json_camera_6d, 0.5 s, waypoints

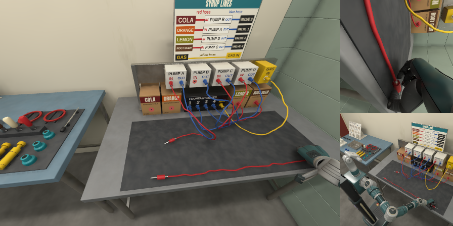R 674 226 596, 71 46 54, -11 -69 72, 17, tips 17 24 107, 17 69 108, 6 44 74, -10 40 66, -22 39 59. Base. Head -6 41. Camera 567, 0 -75 -66
{"arm": {"position": [0.674, 0.226, 0.596], "rotation": [-0.700, 0.564, 0.437, -0.106, -0.688, 0.718], "gripper": 0.017, "thumb": [0.017, 0.024, 0.107], "index": [0.017, 0.069, 0.108], "middle": [0.006, 0.044, 0.074], "ring": [-0.010, 0.040, 0.066], "little": [-0.022, 0.039, 0.059]}, "base": [0.000, 0.000, 0.000], "head": [-0.104, 0.716]}

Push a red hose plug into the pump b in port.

{"arm": {"position": [0.674, 0.226, 0.596], "rotation": [-0.701, 0.564, 0.437, -0.106, -0.688, 0.718], "gripper": 0.006, "thumb": [0.017, 0.029, 0.107], "index": [0.018, 0.058, 0.108], "middle": [0.006, 0.043, 0.074], "ring": [-0.010, 0.040, 0.066], "little": [-0.021, 0.039, 0.059]}, "base": [0.000, 0.000, 0.000], "head": [-0.104, 0.717]}
